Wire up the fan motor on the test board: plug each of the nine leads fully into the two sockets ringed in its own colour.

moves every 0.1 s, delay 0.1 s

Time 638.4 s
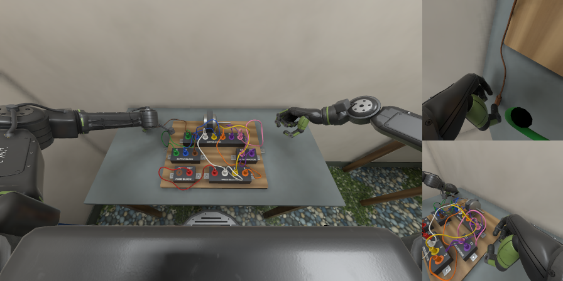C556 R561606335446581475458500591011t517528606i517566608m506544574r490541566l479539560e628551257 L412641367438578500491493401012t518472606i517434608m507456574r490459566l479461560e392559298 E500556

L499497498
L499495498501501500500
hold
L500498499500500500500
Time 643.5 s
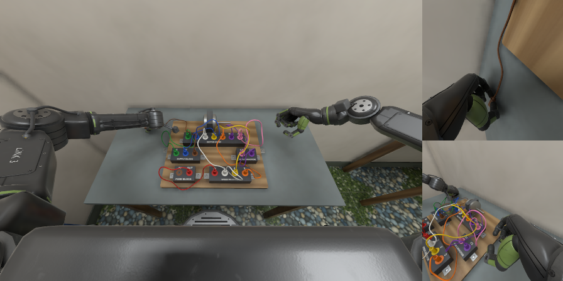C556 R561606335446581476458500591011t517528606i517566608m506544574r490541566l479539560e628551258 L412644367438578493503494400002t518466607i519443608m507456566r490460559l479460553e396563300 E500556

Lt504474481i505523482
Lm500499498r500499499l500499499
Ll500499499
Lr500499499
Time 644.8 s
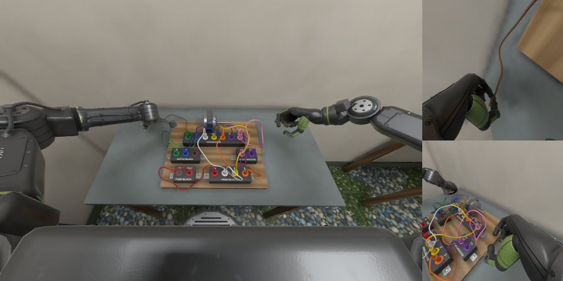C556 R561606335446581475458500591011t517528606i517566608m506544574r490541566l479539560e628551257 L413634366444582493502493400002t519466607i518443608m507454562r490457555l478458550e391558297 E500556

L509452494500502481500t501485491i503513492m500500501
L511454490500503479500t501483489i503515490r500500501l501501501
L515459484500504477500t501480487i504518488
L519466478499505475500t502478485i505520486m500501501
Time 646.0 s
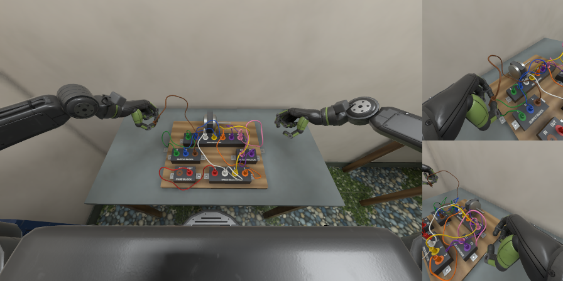C556 R561607335446581475458500591011t517528606i517566608m506544574r490541566l479539560e628551258 L445601335541590487473498404002t518466607i519443608m507455563r490457556l478458551e366550262 E500556

L527514460493508479500
L524519465494506481500
L520525470494505484500
L515529477495504487500
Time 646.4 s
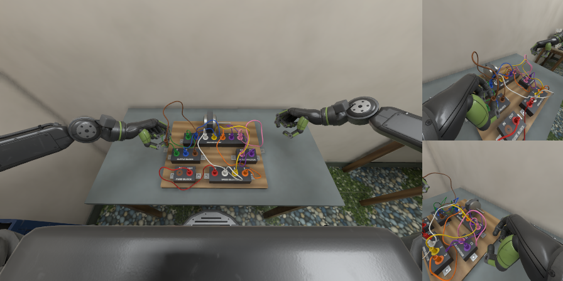C556 R561607336446581475458500591011t517528606i517566608m506544574r490541566l479539560e628551258 L458606318565571473462500407002t518466607i519443608m507455563r490457556l478458551e365554257 E500556

L511530481497502490500t502478485i504520486m500499499r500500499l500499500
L507527483498501494500t501482488i503516489m500499498r500499498l500499499
L505522484499500496500t501485491i503515491
L504516485t501486492i503514492r500500499
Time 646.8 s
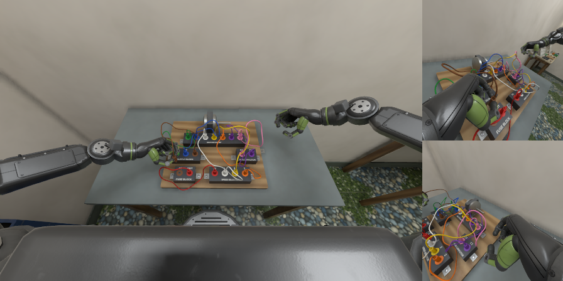C556 R561607336446581475458500591011t517528606i517566608m506544574r490541566l479539560e628551258 L464619308574559467459500409002t518466607i519443608m507454562r490457555l478458550e366562257 E500556

L503510487500500499500m500500501r500500501
L501504490
L500501493
hold
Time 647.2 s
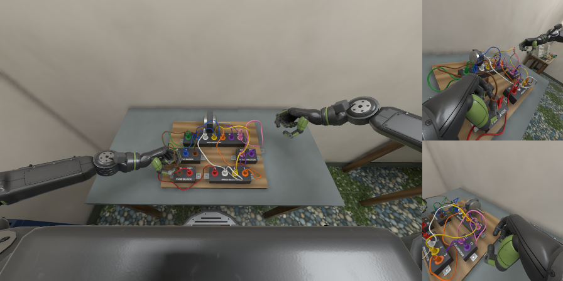C556 R561607336446581476458500591011t517528606i517566608m506544574r490541566l479539560e628551258 L465624303575557467459501409003t518466607i518444608m507454562r490456555l478457550e366565255 E500556

hold
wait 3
L500500499
L500502499502500501500
L500504499504500501500
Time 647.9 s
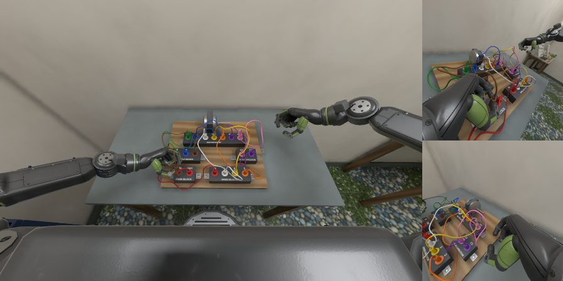C556 R561607336446581475458500591011t517528606i517566608m506544574r490541566l479539560e628551258 L465624303575557467459501409003t518466607i518444608m507454562r490456555l478457550e366565255 E500556

L500504498505500501500
L500504499505500501500
L500504499504500501500
L500504499
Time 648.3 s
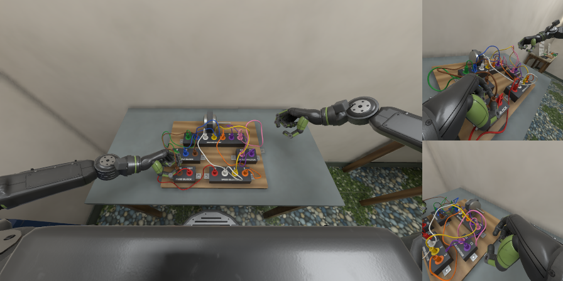C556 R561607336446581475458500591011t517528606i517566608m506544574r490541566l479539560e628551258 L465626303574560471459506409003t518466607i518444608m507454562r490456555l478457550e366566254 E500556

L499503499
L499502499
L500502499
L500502500
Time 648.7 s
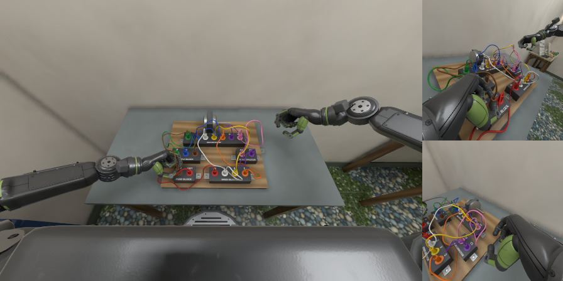C556 R561607336446581475458500591011t517528606i517566608m506544574r490541566l479539560e628551258 L465628303574561472459508409003t518466607i518444608m507454562r490456555l478457550e366568254 E500556

L500502500
L500502499
L499501499t500484491i503515491m500501501r500501500l500501501
Lt501481489i504517489
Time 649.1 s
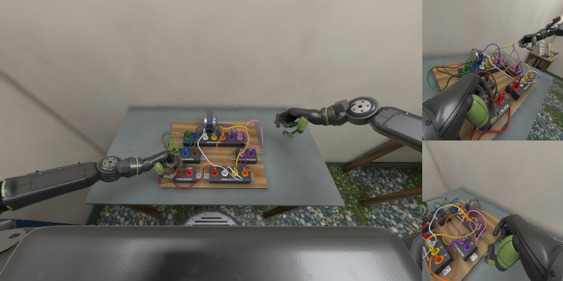C556 R561607336446581476458500591011t517528606i517566608m506544574r490541566l479539560e628551258 L466629303574561472459507409003t519466607i518444608m507454562r490456555l478457550e367568254 E500556

Lt501479487i504519487
Lt502476485i505521485
Lt502474482i505523482
Lt503472480i506525480l501500500
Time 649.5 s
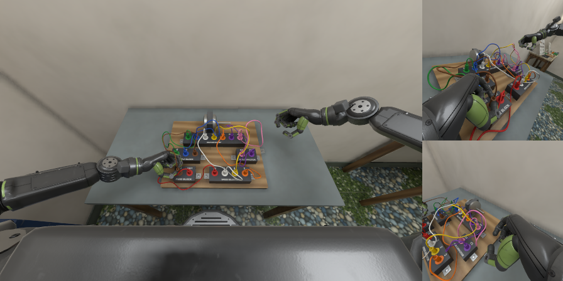C556 R561607336446581476458500591011t517528606i517566608m506544574r490541566l479539560e628551258 L465629303574561472459508409002t519466607i519444608m507455563r490457556l478458551e367568254 E500556

hold
hold
hold
hold
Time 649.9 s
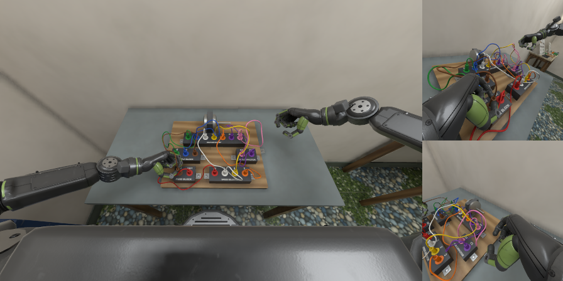C556 R561607336446581475458500591011t517528606i517566608m506544574r490541566l479539560e628551258 L465629303574561472459507409002t519466607i519443608m507455563r490457556l478458550e367568254 E500556

hold
hold
hold
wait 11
L500502499
